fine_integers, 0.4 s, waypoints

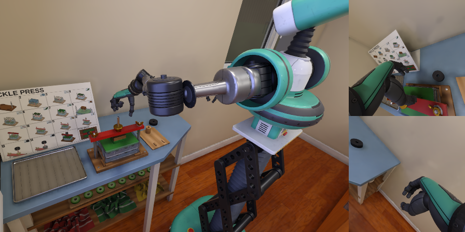R 446 -217 153, -1 0 -100, 98 18 0, 18, tips 15 30 125, 24 63 125, 6 63 126, -10 40 66, -21 39 60. L 483 419 213, -5 9 -99, -89 -45 0, 69, tips 15 -5 124, 24 -89 126, 6 -88 125, -10 -40 66, -22 -40 59. Base. Camera -253 808 718, 60 -61 -52, -63 -76 15
44639,-21711,15340,-20034,-24117,19,1777,1480,3035,12459,2394,6321,12523,600,6303,12553,-985,4023,6594,-2110,3865,5992,48323,41934,21286,-26262,16132,1367,6882,1455,-465,12445,2409,-8854,12553,611,-8839,12514,-1000,-4008,6599,-2170,-3951,5924,0,0,0

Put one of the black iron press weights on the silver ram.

44591,-21722,15362,-20027,-24115,8,1788,1481,2980,12457,2397,6325,12522,598,6358,12549,-991,4026,6572,-2084,3859,5995,53523,36748,12696,-27516,12861,2974,6921,1462,-429,12442,2407,-8881,12551,608,-8866,12515,-1002,-4011,6644,-2139,-3944,5849,-6,0,2
